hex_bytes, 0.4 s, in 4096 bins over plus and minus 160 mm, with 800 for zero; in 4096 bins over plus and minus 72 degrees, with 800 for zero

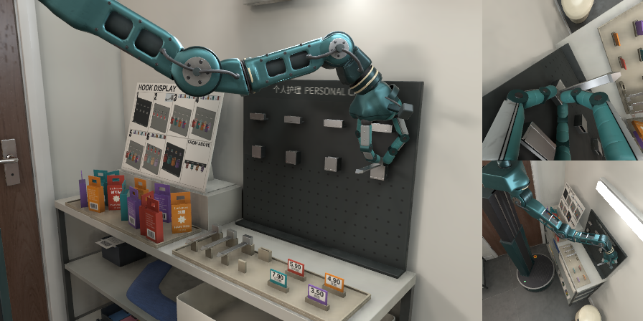R 284 175 829, 16 97 16, -97 12 21, 14, tips 0 -20 151, 5 3 145, -18 10 151. Base. Camera 427, 0 21 98, 100 0 0

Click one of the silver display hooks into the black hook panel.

7F77FA7D3800800800E3D80075684481A81080374A87B854800800800
